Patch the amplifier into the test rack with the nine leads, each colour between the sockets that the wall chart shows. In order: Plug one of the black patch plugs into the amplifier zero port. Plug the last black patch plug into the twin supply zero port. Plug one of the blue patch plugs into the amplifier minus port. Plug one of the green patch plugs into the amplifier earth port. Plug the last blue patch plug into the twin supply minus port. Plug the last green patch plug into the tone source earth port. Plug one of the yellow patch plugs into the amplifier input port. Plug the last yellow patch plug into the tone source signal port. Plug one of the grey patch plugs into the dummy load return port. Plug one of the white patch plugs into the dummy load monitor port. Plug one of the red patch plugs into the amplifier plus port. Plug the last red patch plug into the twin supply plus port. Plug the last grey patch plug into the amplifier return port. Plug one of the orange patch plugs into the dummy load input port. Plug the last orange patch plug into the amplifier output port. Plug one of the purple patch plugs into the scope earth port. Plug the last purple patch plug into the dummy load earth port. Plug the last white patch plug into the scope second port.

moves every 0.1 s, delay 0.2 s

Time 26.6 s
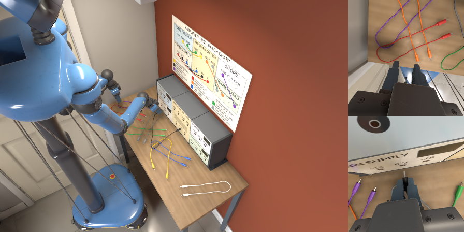C548 R475815545542587526552500414011e424748455 L401793553512599507551500414030e337752495

R507499504
R504499502
hold
hold
hold
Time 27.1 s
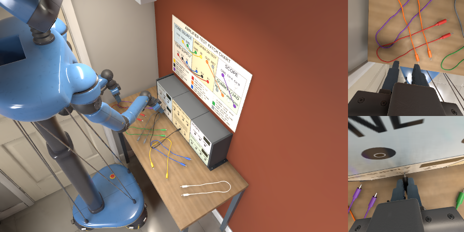C548 R477815547542587525552500415011e426746459 L401792553512599507551500414030e337752495

R508499505
R514499508
R517499510
R521498513
R519499512
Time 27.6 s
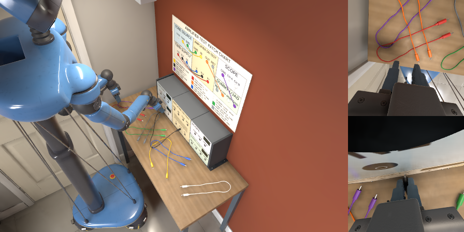C548 R479815547540588524552500415011e427745461 L400792552512599507551500414030e337752495

R514499509
R507498504503500497500
R501498500
R500499499
hold
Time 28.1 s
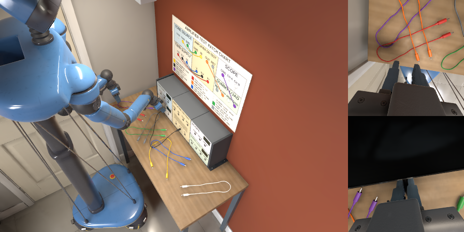C548 R480815548541588525552500415011e428744462 L401792552512599507551500414030e337752495

hold
R501499500
R500500500500500500500 B500500500
hold
hold
